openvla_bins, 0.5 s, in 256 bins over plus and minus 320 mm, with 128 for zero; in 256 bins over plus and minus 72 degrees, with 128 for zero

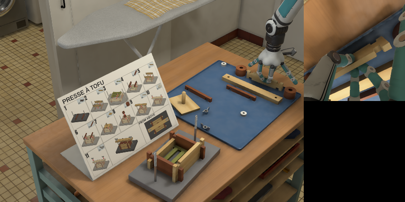R 502 -96 1917, 1 81 59, -66 45 -61, 9, tips 0 -12 146, 109 -36 133, 7 11 145, -6 11 146, -110 -36 132. Base. Camera 1086, -1 -81 -59

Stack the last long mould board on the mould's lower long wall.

112 124 106 127 117 120 0 128 129 128 126 129 130 128 128 128 128 127 128 131 129 130 128 128 128
